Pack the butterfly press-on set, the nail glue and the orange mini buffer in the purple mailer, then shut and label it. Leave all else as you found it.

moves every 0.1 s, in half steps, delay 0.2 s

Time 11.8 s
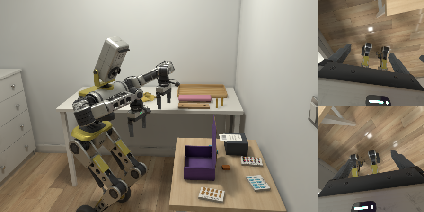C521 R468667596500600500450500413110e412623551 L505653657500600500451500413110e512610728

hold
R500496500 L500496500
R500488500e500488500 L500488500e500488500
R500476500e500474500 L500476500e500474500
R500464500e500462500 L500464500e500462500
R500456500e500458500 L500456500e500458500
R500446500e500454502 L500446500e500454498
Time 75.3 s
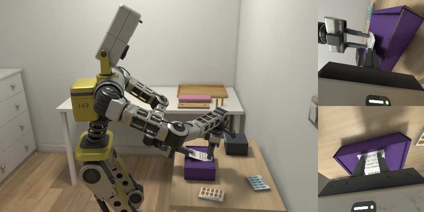C521 R556678548479598502488500401035e515623497 L537675550593534489466594504001e498637624

L476488502
L468488504
R500504500 L469488508500500502511
R500488500 L480482524501500506500
R494474499 L491476542502500510518
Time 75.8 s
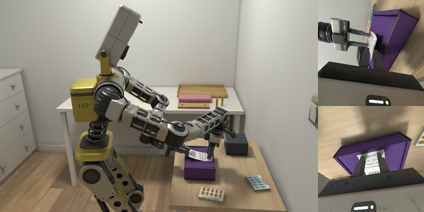C521 R556678548480598502488500401035e515623497 L531671550593535489466594504023e499637625

R474474503 L495470562501498516500e510472563
R454488504 L493464574502498520518e508464576
R454504504 L492462579504500522500e503462583
R466514504 L492464579504500520511e497462582
R482522503 L494468568501500518500
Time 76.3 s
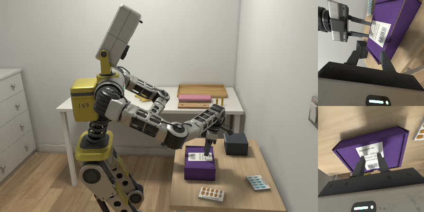C521 R550674548480598502488500401035e513624492 L528664565588547490453588505059e500630642

R494526501 L496474554501500514500
R498520500 L497484529501498508500
hold
hold
R500504500 L502502500500500500500
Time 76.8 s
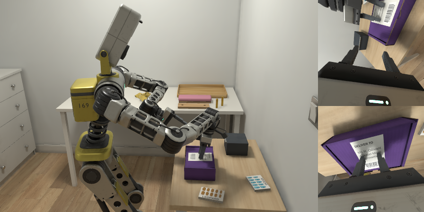C521 R547679549480598502488500401035e512626492 L527657579581558491443582507070e498624654

R498490500
R494476499
R476474502
R456486506
R456502506e490506481
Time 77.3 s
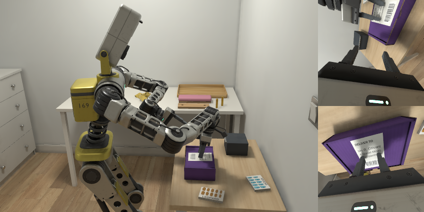C521 R545675549480598502488500401035e512625491 L527657579581558491443582507070e498624654

R468514504
R484524501
R492528501
R498518500
R500506500
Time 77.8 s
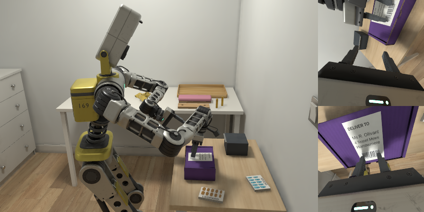C521 R537678550480598502488500401035e509628488 L527657579581558491443582507070e498624654

hold
hold
R500486500
R500464498500498500503
R496438487
R487424472500500500519e505452462
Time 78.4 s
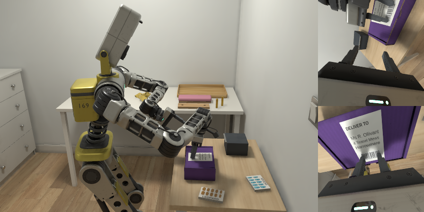C521 R537675550480598502489500401038e510627488 L527657579581558491443582507070e498624654

R479424453e501432441
R470434438500500502515e487438429
R467440433e475454431
R470444434500500502508e472452436
R476454447e474460448
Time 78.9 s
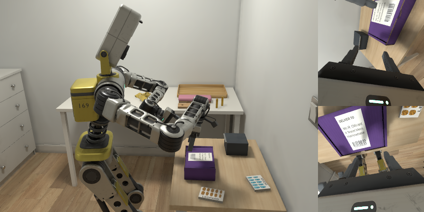C521 R531657537480598503489500401072e508613473 L527657578581558491443582507070e498624654

R481468463e479476465
R490482481
R497494492
R500500500
hold
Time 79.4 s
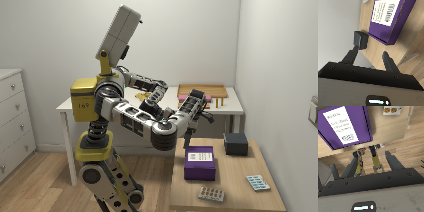C521 R527649528479598503489500401080e503607465 L527657579581558491443582507070e498624654

hold
hold
hold
hold
hold
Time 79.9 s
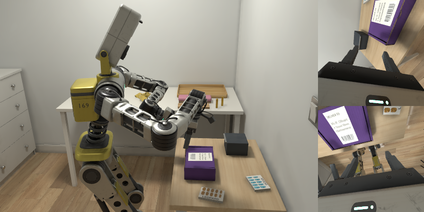C521 R527650528479598502489500401080e504607465 L527657579581558491443582507070e498624654

hold
hold
hold
hold
hold
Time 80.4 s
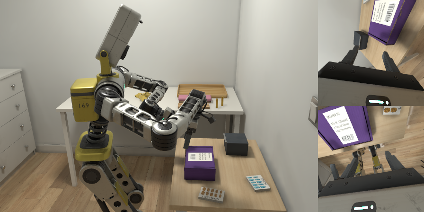C521 R527650528479598502489500401080e504607465 L527657579581558491443582507070e498624654

done
